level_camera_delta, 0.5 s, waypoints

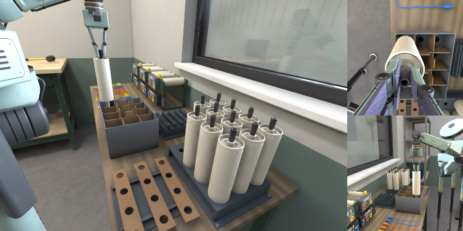R -301 79 725, -1 100 0, 90 1 44, 13. Base. Camera 403, 2 44 90, 100 -5 0

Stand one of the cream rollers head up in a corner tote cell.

R500553500500500500487 B500500500
